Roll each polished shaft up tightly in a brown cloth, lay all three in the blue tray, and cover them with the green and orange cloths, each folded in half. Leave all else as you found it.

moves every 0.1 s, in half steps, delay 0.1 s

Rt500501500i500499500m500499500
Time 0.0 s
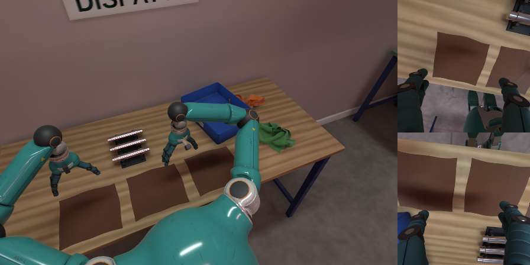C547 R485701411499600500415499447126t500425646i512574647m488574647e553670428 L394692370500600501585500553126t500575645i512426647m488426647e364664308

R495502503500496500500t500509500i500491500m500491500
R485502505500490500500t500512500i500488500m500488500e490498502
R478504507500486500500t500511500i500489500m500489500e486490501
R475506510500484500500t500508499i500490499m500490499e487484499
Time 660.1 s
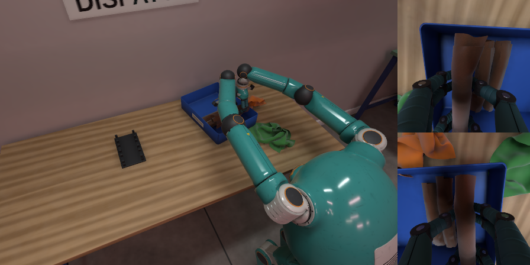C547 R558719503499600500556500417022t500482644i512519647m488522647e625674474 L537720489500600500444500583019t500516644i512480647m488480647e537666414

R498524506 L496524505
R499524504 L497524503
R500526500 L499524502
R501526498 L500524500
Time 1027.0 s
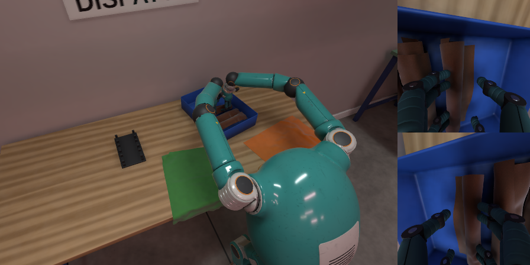C547 R537732530483594528551533420049t500467645i512533647m488533647e613668481 L516733517483595527449468580048t500533645i512468647m488468647e509665429

R495496506502500501500 L496498505
R495496506 L496496507502500501500
R495496509502500501500 L495496509502500501500m500501500
R495496509502500501500 L495496509503500503500
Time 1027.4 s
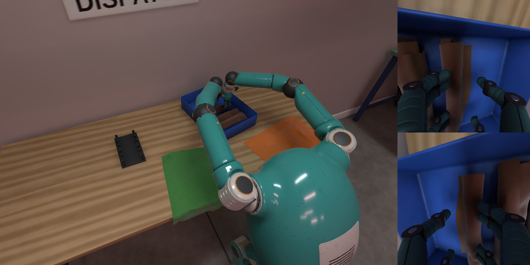C547 R536731532482594529550534421049t500467645i512533647m488533647e612668481 L515732518482594528449466579048t500533645i512468647m488467647e510665429

R494496510503500503500 L494496510
R494494510 L494496510503500503500
R494496513504500501500 L492496512
R491496513 L491498513504500501500
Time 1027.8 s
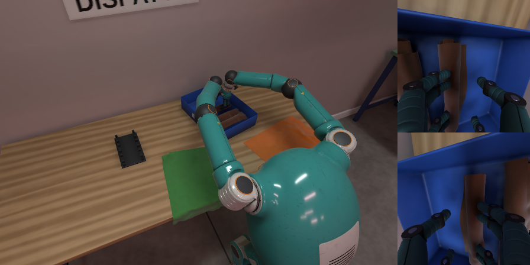C547 R534730534481593531550536421049t500467645i512533647m488533647e611669481 L513731520481593530450464579048t500533645i512468647m488468647e511666430

R491498513503500503500 L491500513
R491500513503500503500 L491500513503500503500
R492500515503500503500 L491500513
R490500515504500501500 L491500513503500503500
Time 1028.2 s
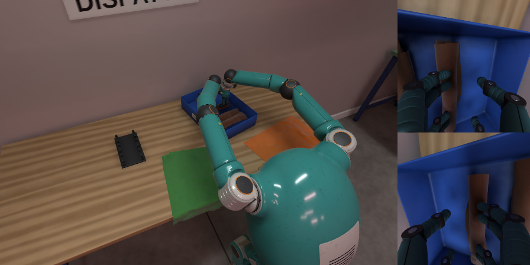C547 R533729536479592532550538422048t500467645i512533647m488532646e609670480 L512730523480592532450462578047t500533645i512468647m488470646e513667430

R490502515504500501500m500501500 L491502513m500498501
R491504513 L491502513503500503500m500497501
R492504515503500503500 L492502515503500503500m500496501
R491504513 L492502512503500503500
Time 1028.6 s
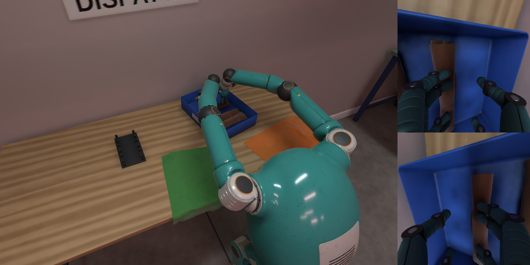C547 R531729539478591534549540423047t500467645i512532646m488531646e606671479 L510730526478591534451460577047t500533645i512468647m488470646e515670432

R492504512503500503500m500503500 L494502510m500495501
R494504510m500503501 L492502512503500503500
R494504510503500500500 L494502510
R493504508503500500500 L495502509m500495500
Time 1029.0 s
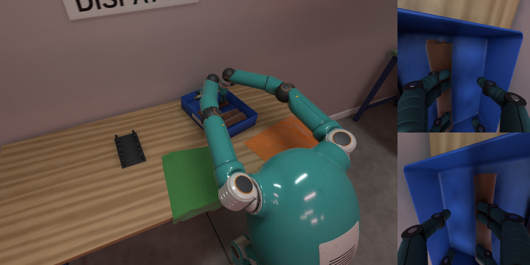C547 R529729542478591536549542423048t500467645i512532646m488532646e603673478 L508730528477591536451458576048t500533645i512468647m488469647e518672432

R496504507i500502501 L496504507502500501500
R496504507502500501500 L496504507
Rm500503500
Lm500496501
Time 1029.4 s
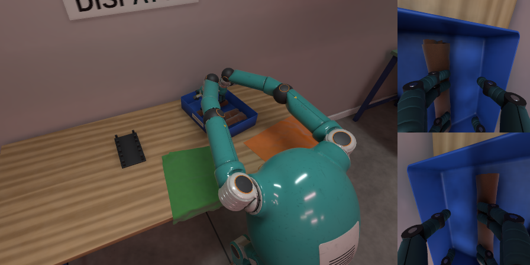C547 R529729543477590537549543424048t500467645i512532647m488532647e602673477 L508730529477590536451457576048t500533645i512468647m488468646e520674433

Ri500502500
hold
hold
R500498500m500502501 L502496501
R502490501500498500500 L503490500500498500500
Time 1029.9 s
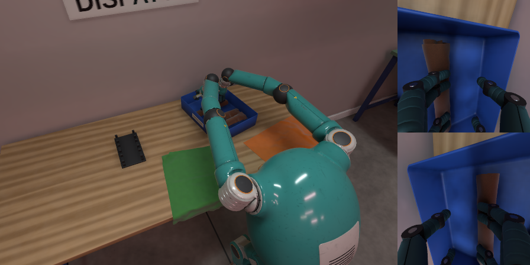C547 R529729543477590537549543424049t500467645i512533647m488533646e602673477 L508730529477590536451457576048t500533645i512468647m488468646e520674433

R502482501i500501500 L504482498500496500500
R503478500500496500500i500499500m500499500 L504478498500496500500m500501500
R505480497498496499500 L507480495498498499500m500503500
R508486494496498499500m500498499 L509484489497498497500
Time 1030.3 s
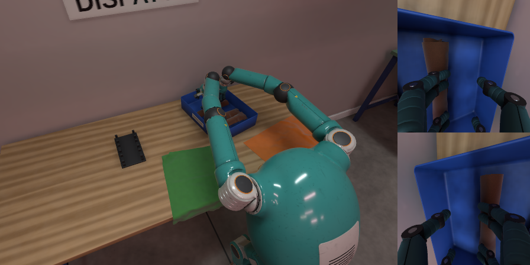C547 R529725543477590536550543425050t500467645i512533647m488534647e603671477 L509726529476590536450457575050t500533645i512468647m488465647e521672433

R510488485494500498500e511480502 L512486484495498496500
R514490478494500495500 L514490478494500498500
R519490472494500495500 L519490472493500496500m500501499
R525496466493500496500 L522494466494500495500
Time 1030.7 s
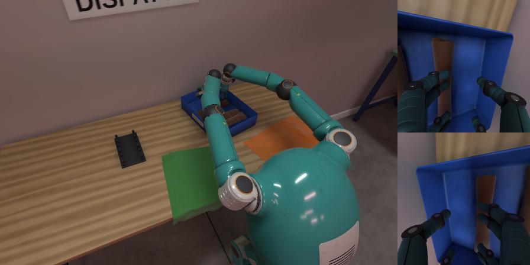C547 R532722539479592532552539424049t500467645i512533647m488532646e607667478 L511723525478592532448461576049t500533645i512468647m488467647e516666431

R526494464493500496500 L525494466494500495500
R525496463493500496500 L523494465493500496500
R522500466493500496500 L522500466491500495500
R523502467494500495500 L521500468494500495500
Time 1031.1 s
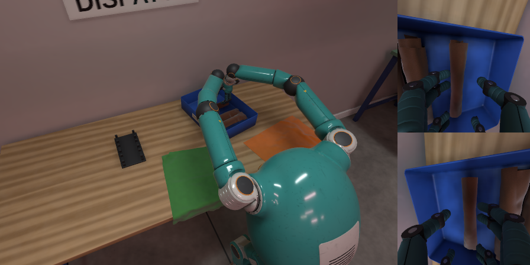C547 R537721531481594528553534422049t500467645i512533647m488532646e615663481 L517722517481594528447466578048t500533645i512468647m488468646e511659428

R522504469494500495500e521482503 L522504469494500495500
R522504469493500496500 L522502469494500495500
R519504469493500496500 L521504470493500496500
R518504473493500496500 L518504473494500498500
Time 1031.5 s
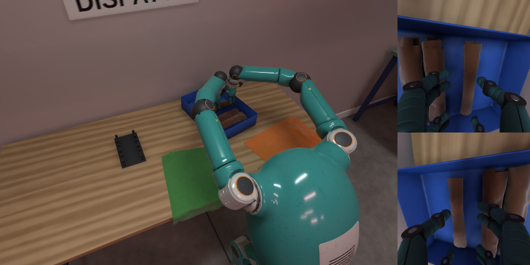C547 R542722524484596524554529421049t500467645i512533647m488532646e620660482 L521723510484596524446472579048t500533645i512468647m488468646e507656426

R516506476 L517508475495500496500
R516508479497500497500 L513506479495500496500
R513512482497500497500 L512510484
R510514485 L512514486
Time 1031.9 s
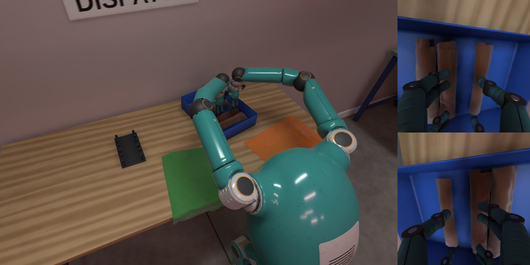C547 R545723519486597521554525420049t500467645i512533647m488532646e624660482 L525724505486597520445476580048t500533645i512468647m488468646e505655424

R506514490498500499500 L508514488
R505512491498500499500 L505510491498500499500
hold
hold
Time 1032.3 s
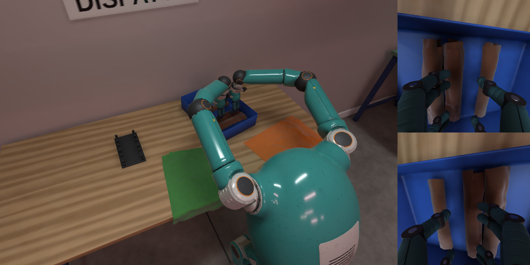C547 R547726517487597520554524420049t500467645i512533647m488532646e625660483 L526727503487597520445476580048t500533645i512468647m488468646e504655424

R500500500 L500502500
hold
hold
hold
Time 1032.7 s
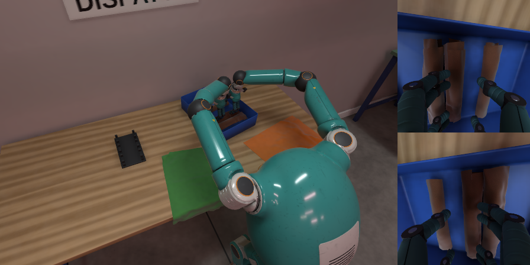C547 R547726517487597520554524420049t500467645i512533647m488532646e625660483 L526727503487597520445476580048t500533645i512468647m488468646e504655424

R500506500 L500504500
R501510498 L501510498
R501514498 L501514498
R500514500 L500516500502500501500
R500516500 L500516500
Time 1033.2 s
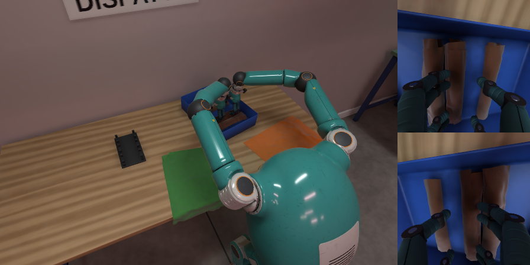C547 R547728517487597520554524420049t500467645i512533647m488532646e625661483 L526729503487597520445476580048t500533645i512468647m488468646e504656424

R499516502502500501500 L499514502
R497514503 L497512503
R498510506 L496512505
R496504505 L496506505
